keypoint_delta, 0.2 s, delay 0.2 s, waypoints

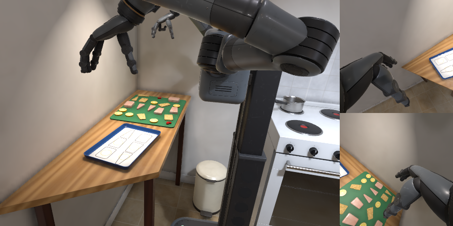R -35 126 1438, 0 100 0, -99 0 12, 96, tips 17 -11 123, 29 103 124, 6 105 125, -13 40 67. L -146 139 604, 1 100 0, 99 -1 -15, 96, tips 17 13 122, 29 -106 123, 6 -107 125, -18 -107 121. Base. Camera 603, 2 40 92, 100 -5 0

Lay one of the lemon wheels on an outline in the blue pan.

R555513532479500532522500466t500513501i499489501m500490500r500500500 L501500500498501500498499500 B500500500
